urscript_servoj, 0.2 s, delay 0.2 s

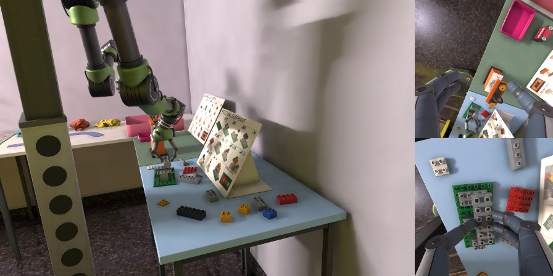R joints -48 13 65 34 -92 66, 327 135 79, 6 -2 -100, 93 -35 6, 25, tips 0 -21 144, 12 22 146, -12 22 146. L joints 66 13 113 35 -102 134, 325 613 363, 0 0 -100, 100 8 0, 84, tips 0 51 146, 12 -50 147, -12 -50 147. Torso joints 830. Base. Camera -111 -1032 492, 47 84 -26, 86 -50 -6
servoj([-0.8433, 0.2280, 1.1320, 0.5859, -1.6116, 1.1499]) # right
rq_move(204) # right
set_thumb([0.000, -0.021, 0.144]) # right
set_index([0.012, 0.022, 0.146]) # right
set_middle([-0.012, 0.022, 0.146]) # right
servoj([1.1509, 0.2309, 1.9732, 0.6164, -1.7748, 2.3305]) # left
rq_move(86) # left
set_thumb([0.000, 0.051, 0.146]) # left
set_index([0.012, -0.050, 0.147]) # left
set_middle([-0.012, -0.050, 0.147]) # left
set_torso([0.830])
set_base([0.000, 0.000, 0.0000])

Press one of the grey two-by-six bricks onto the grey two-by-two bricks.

servoj([-0.8429, 0.2607, 1.0131, 0.5963, -1.5377, 1.1072]) # right
rq_move(234) # right
set_thumb([0.000, 0.001, 0.135]) # right
set_index([0.012, 0.001, 0.138]) # right
set_middle([-0.012, 0.001, 0.138]) # right
rq_move(84) # left
set_thumb([0.000, 0.051, 0.145]) # left
set_base([0.000, 0.000, -0.0001])
